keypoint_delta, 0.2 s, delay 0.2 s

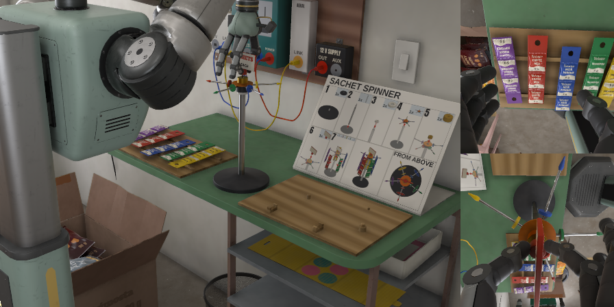R 39 350 1492, -3 100 -3, -64 -4 -77, 14, tips 0 -17 145, 23 78 145, 0 15 146, -23 77 145. L -205 501 1819, -1 100 0, 66 0 -75, 95, tips 0 57 145, 23 -55 146, 0 -55 147, -23 -55 147. Base. Camera 682, 0 37 93, 100 0 0

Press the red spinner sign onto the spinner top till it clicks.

R500506500491500490509501512t500509497i500499500m500487495r500500500 L500500500503500497497500503t500500500i500500500m500500500r500500500 B500500500
